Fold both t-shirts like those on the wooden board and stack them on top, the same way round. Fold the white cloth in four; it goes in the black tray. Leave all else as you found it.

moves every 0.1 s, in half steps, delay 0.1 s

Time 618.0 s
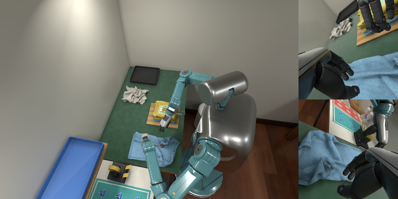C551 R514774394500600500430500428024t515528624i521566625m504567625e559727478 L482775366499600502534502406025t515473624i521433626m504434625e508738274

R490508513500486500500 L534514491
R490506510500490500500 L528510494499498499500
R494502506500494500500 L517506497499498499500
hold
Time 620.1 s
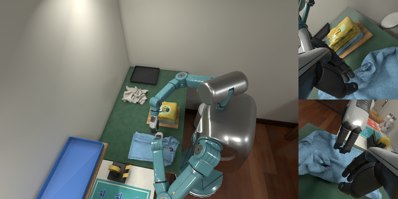C551 R498779394519598496455505411012t515534624i521561625m504561625e549725467 L504777368500600499493499400011t516466624i521440625m504438625e509740275

R489518477497492494500t500506498i500496499m500498499 L527508518500520500500t500502501
R489520477497492494500t500499500i500501500m500501500 L526510520501520499500i500500501m500501500
R489522477497492494500t500503499i500499500m500499500 L521510518501520499500i500501500
R491526477497492494500t500498501i500501501m500499501 L517512517500520500500i500501500m500501500
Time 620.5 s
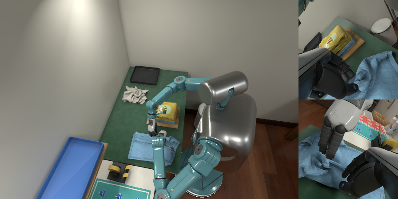C551 R496783389524597495461505408008t515537623i521559624m504560624e546727460 L510779372500600500479500402015t515468624i521438626m504438625e508743279

R496528479499492496500t500501500m500499500 L513516515500518500500
R500532480t501508498i500495498m500497499 L507520513500512500500
R503534483t500500501i500499500m500499500 L506522508500506500500
R504532487t500504499i500497499m500498500 L504522507500504500500
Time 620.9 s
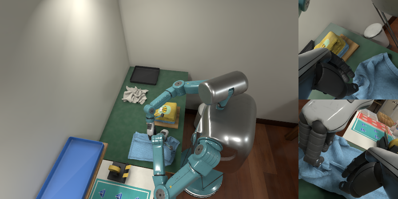C551 R495789385528596495466505406007t515537623i521559625m504559625e544731452 L512782376501600500467500406014t515468624i521439626m504439625e507745284

R504524490t499494502i500502502m500501501 L501518504
R503514494i500502501 L501510501500502500500
Ri500502501
hold
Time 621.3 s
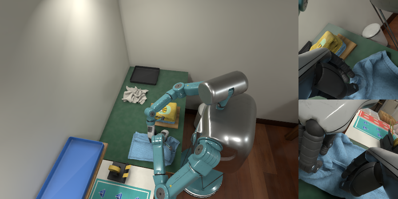C551 R496794382527596495466505406007t515536624i521559626m504559625e544733450 L513786377500600500465500406014t515468624i521439626m504439625e507747285

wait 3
R500502500
R500506500
R501506499
R503506500
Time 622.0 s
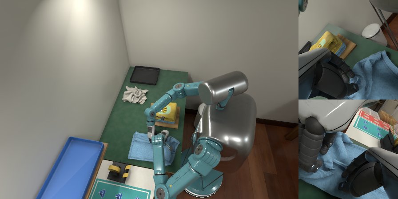C551 R496794382527596495466505406010t515534625i521559626m504559625e544734450 L513786376500600500465500406014t515468624i521439626m504439625e507747285

R503506500
R503506500
R501506499
R500504500499500499500m500501500
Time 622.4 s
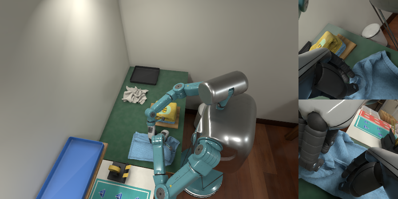C551 R496795382527596495466505406010t515534625i521559626m504559625e545734450 L513786376500600500465500406014t515468624i521439626m504439625e507747285

R501504501
hold
R503504500
Rt501500499m500502501
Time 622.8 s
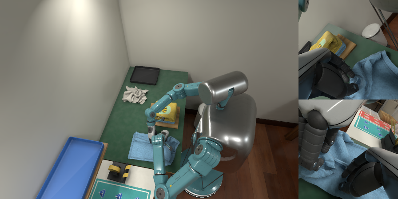C551 R496796382527596494466504406010t515534625i521559626m504559624e545735450 L513786376500600500465500406014t515468624i521439626m504439625e507747285

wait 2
Rm500502502
hold
Rt500501500i500497499m500501501
Rt500505499i500495499m500499500 L499508501
R501506501t501507498i500494498 L499518501
L500524500
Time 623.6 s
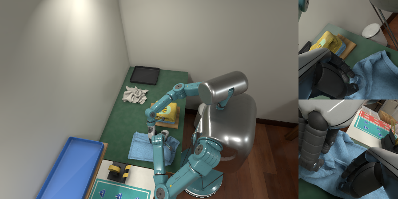C551 R496796382527596494466504406007t515535624i521557625m504558625e545735450 L513786377500600500465500406014t515468624i521439626m504439625e507747285

Rt500502500i500499500 L500522500
Rt500499500 L499522501501500501500
Rt499498501i500501501 L499522501
L500514500
